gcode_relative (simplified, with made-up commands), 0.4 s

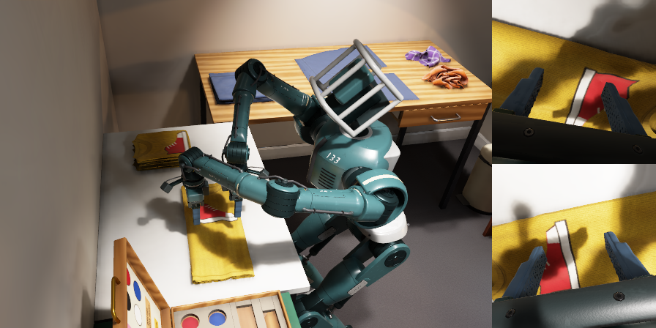R 410 13 92, 1 1 -100, 3 100 1, 70. L 538 8 83, -1 2 -100, -4 -100 -2, 70. Base. Camera 670 1024 1100, -22 -75 -63, -97 25 4

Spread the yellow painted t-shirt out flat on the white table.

T1 G91 G1 X-1.9 Y3.7 Z-1.3 A0.1 B0.1 C-1.4 S69.9
T2 G91 G1 X0.4 Y-3.3 Z-1.3 A-0.5 B0.1 C-1.5 S70.1
